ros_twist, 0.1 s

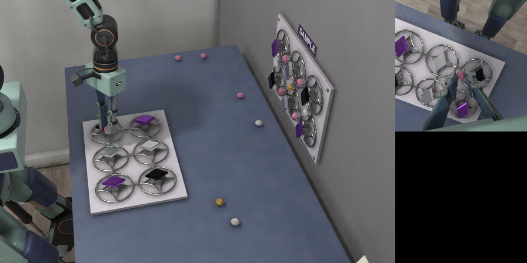R 312 51 84, -11 -7 -99, -60 80 1, 20. Base. Camera 339 -1037 1010, 15 73 -67, 98 -22 -1

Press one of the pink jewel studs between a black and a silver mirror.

twist: {linear: {x: -0.008, y: -0.013, z: -0.085}, angular: {x: -0.01, y: -0.02, z: -0.03}}
gripper: {position: 0.017}
cmd_vel: {linear: {x: 0.000, y: 0.000}, angular: {z: 0.00}}
